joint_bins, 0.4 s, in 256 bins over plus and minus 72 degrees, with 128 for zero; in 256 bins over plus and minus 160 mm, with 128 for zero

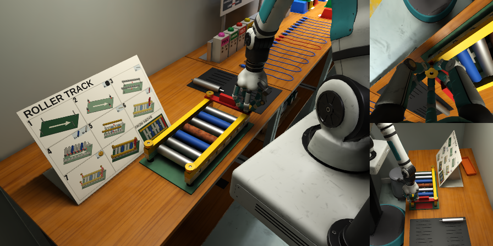R joints 28 25 126 0 29 -38, 425 -193 92, 0 0 -100, 98 17 0, 23, tips 0 -19 146, 19 -5 147, 12 17 147, -12 16 146, -19 -7 146. Torso joints 780. Base. Camera -41 501 662, 60 -50 -63, -65 -76 -1

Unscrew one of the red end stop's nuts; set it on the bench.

128 128 128 128 128 46 13 128 128 128 128 127 128 128 128 128 128 128 128 128 129 128 128 128 128 128
